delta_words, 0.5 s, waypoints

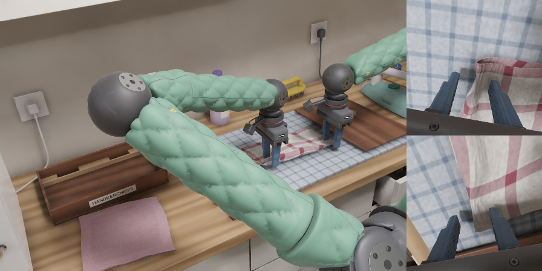R 356 678 1070, 0 100 0, -38 0 92, 42. L 153 678 991, 0 100 0, -38 0 92, 42. Base. Camera 723, -4 51 86, 100 7 0

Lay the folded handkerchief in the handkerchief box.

R left 2 down 14 away 4 tipaway 0 close 25 L left 2 down 14 away 6 ccw 1 close 23 B500500500
